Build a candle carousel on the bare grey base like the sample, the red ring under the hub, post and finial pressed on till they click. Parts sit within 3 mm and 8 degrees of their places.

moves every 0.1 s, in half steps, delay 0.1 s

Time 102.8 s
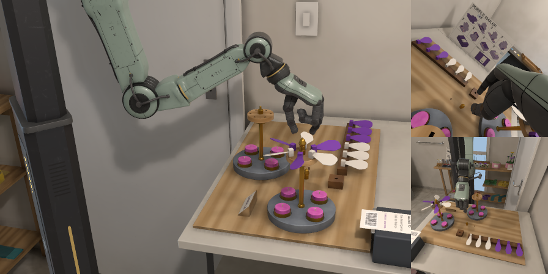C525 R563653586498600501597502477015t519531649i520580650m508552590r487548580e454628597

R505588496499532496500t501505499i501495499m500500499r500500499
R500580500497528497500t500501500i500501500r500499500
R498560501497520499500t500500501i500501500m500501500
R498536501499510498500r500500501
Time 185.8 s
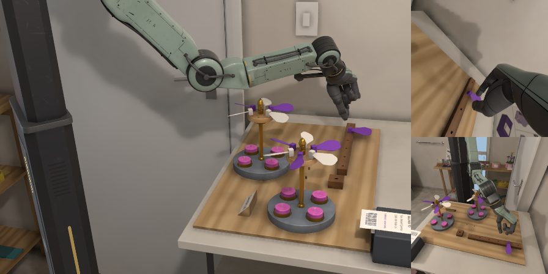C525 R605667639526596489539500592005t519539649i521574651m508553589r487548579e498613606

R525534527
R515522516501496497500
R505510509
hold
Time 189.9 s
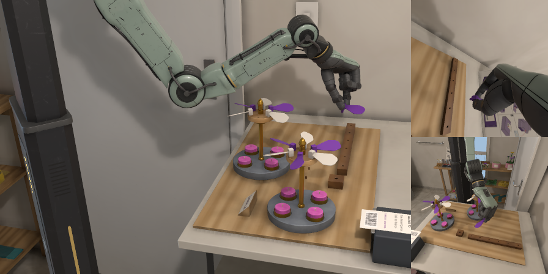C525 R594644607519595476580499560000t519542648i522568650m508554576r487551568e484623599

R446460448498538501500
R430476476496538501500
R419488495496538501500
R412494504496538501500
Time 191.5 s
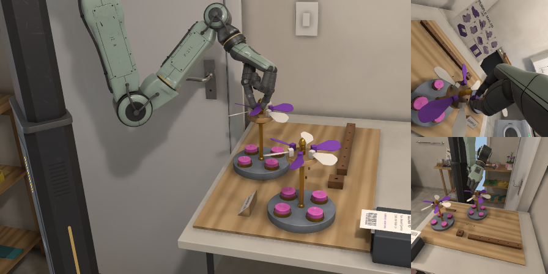C525 R533638599490594468595499468000t520542648i522568650m508554576r487552567e444636603

hold
R500500500
hold
hold
R500502500499502498500
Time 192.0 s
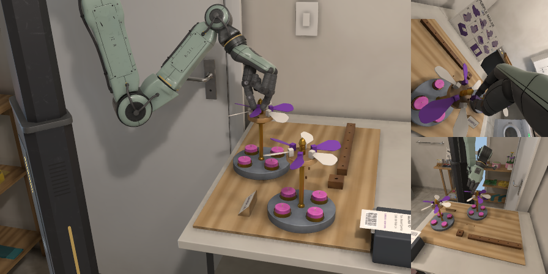C525 R533639599489594468595500468000t520542648i522568650m508554576r487552567e444636603

R497502499500506494500
R497502499498506490500
R497504499498506488500
R498510501
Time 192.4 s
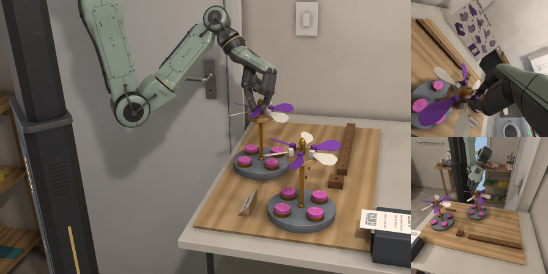C525 R533639599491594468594497465000t520542648i522568650m508554576r487552567e442637602

R498516501499502498500
R500518500
R500516500
hold
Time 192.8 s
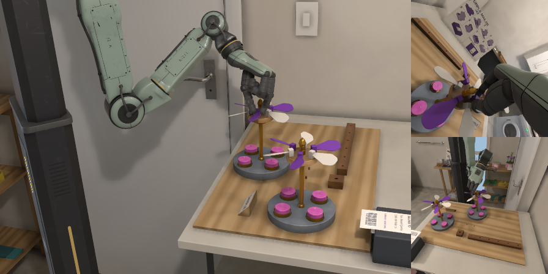C525 R533642599494594467592492463000t520542648i522568650m508554576r487552567e439637601

R500502500
R500500500
hold
hold
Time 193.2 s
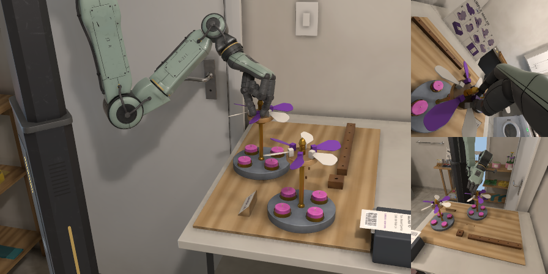C525 R533644599494594467592492463000t520542648i522568650m508554576r487552567e438637601

R500500500500502500500
R498500501500504500500
R498500501500506500500
R500500500500506500500
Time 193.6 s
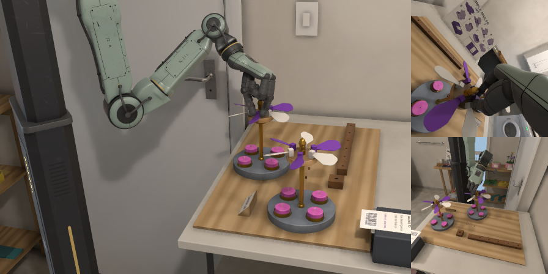C525 R533644599494594467592492461000t520542648i522568650m508554576r487552567e438637601

hold
hold
hold
hold
R499500496509500496500t503508498i501492497
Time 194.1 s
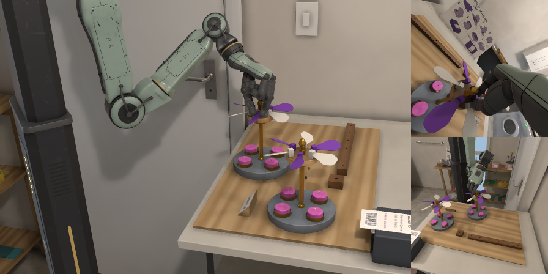C525 R533644599493594467591492459000t520542648i522568650m508554576r487552567e439637601

R498500494515500494500t501503499i500497499
R498500494511500496500t500499500i500501500
hold
Rt500499500i500501500
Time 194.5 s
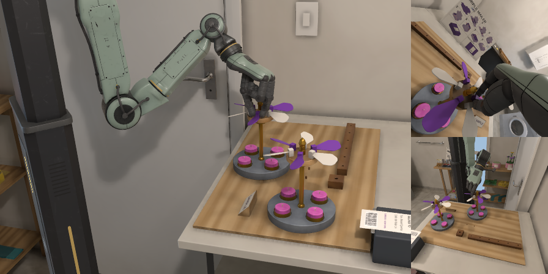C525 R532644598496597475591493458002t520541648i522569651m508554576r487552567e437637600

R500500500t500499500
Rt500497500i500502500
Ri500503500
R500490500
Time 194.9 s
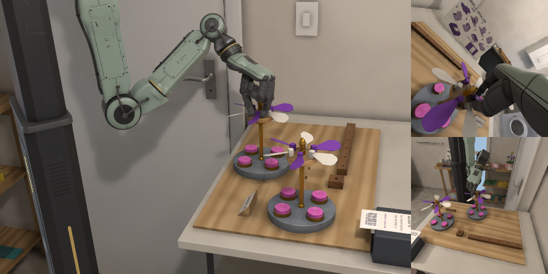C525 R532644598496597475591493458004t520539648i522571651m508554576r487552567e437637600

R500480500t500501500i499503500m500498504r500498505
R500474500m500499504r500498506
R500474500t500501500m500499509r500500508
R500482500r500499507
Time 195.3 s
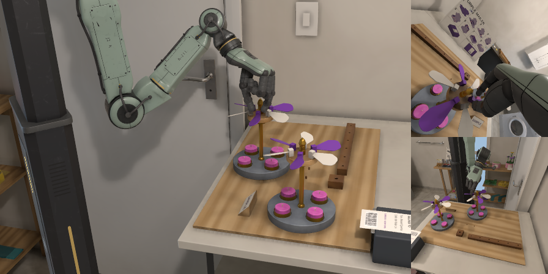C525 R532640598496597475591493458005t520538648i522574651m508552579r487550571e439637601

R500492500m500500504r500499506
Rm500500503
Rm500500503
Rt500499500
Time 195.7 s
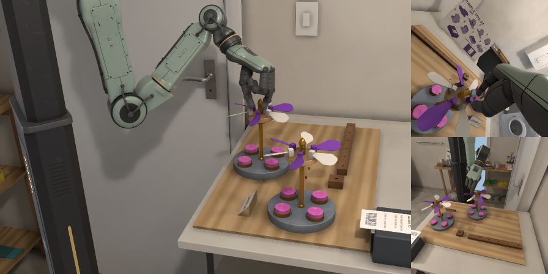C525 R532638598496597474591493458005t520539648i521574651m508552587r487549579e441637601

R500488500t500496500i499503499m500500502
R499470498t500492500i499507499
R493450483t500490500i499510500
R487438460t500489500i499511500
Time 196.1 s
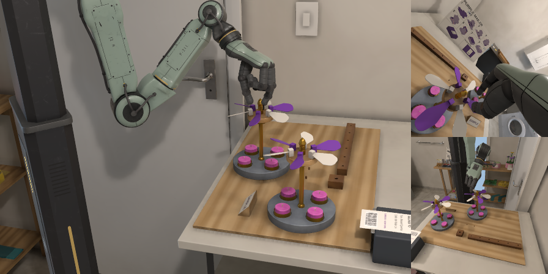C525 R532635598496597475591493458010t520535648i521577650m508552589r487549579e443637602

R479452442t500490500i499510500r500499501
R473478431
R478494442
R487498466
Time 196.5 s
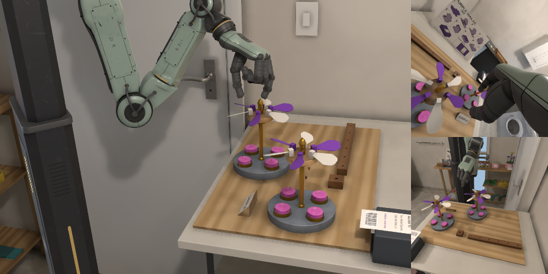C525 R527625585496597475591493458030t519522649i520590650m508552589r487548580e446636601

R495500487
hold
hold
hold
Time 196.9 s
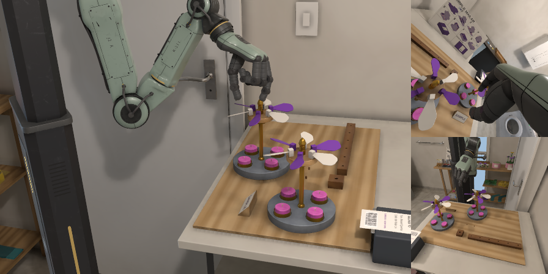C525 R526625582496597475591493458030t519522649i520590650m508552589r487548580e444636600

hold
hold
hold
hold
hold
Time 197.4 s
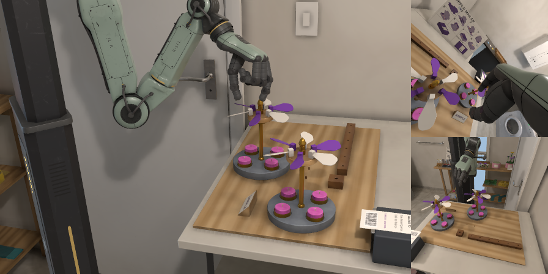C525 R526625582496597474591493458030t519522649i520590650m508552589r487548580e444636600

hold
hold
hold
hold
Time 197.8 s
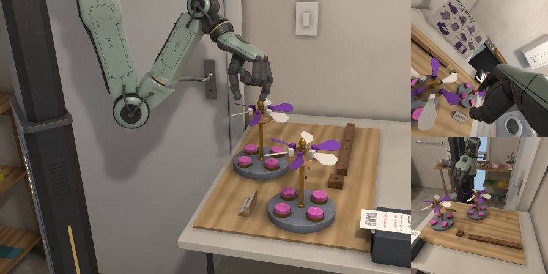C525 R526625582496597474591493458030t519522649i520590650m508552589r487548580e444636600

hold
hold
hold
hold
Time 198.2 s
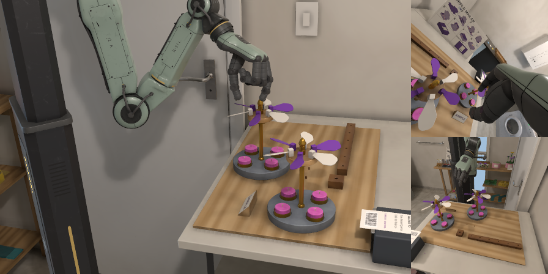C525 R526625582496597474591493458030t519522649i520590650m508552589r487548580e444636600

done
